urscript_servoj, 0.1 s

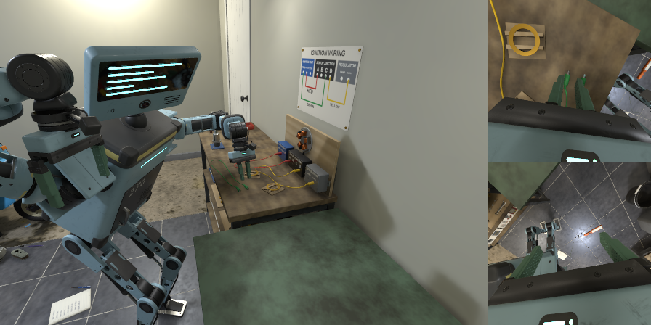R joints 63 135 7 123 -32 101 -152, 240 -360 332, 0 0 -100, 0 -100 0, 110. L joints 112 60 -77 125 86 -77 12, 465 207 62, 21 -27 -94, -79 -61 0, 22. Torso joints 361. Base. Camera 647 -702 575, -18 88 -43, 98 20 -1
servoj([1.0955, 2.3506, 0.1296, 2.1493, -0.5657, 1.7558, -2.6493]) # right
rq_move(0) # right
servoj([1.9556, 1.0493, -1.3521, 2.1805, 1.4930, -1.3451, 0.2132]) # left
rq_move(204) # left
set_torso([0.361])
set_base([0.000, 0.000, 0.0000])

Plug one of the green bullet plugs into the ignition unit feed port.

servoj([1.9014, 1.0573, -1.3739, 2.1786, 1.4348, -1.3006, 0.2035]) # left
set_base([0.000, 0.000, -0.0002])
